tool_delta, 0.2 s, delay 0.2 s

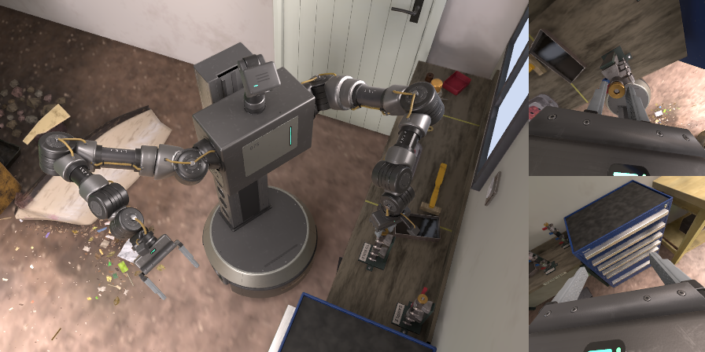R -278 1227 463, 64 52 -56, -69 6 -72, 110. L 330 1353 664, 0 100 0, -91 0 -41, 34. Base. Camera 1560, -3 84 54, 100 4 0

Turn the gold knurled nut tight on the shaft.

R500500500 L500500500500500399500 B500500500
